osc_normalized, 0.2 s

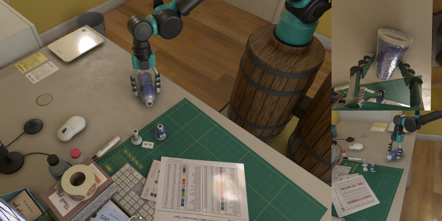R 469 696 28, -18 12 -98, -57 -82 0, 74. Camera -102 1187 834, 43 -45 -78, -73 -69 0

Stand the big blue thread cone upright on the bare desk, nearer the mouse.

[-0.001, 0.001, 0.003, -0.120, -0.185, 0.000, -0.28]
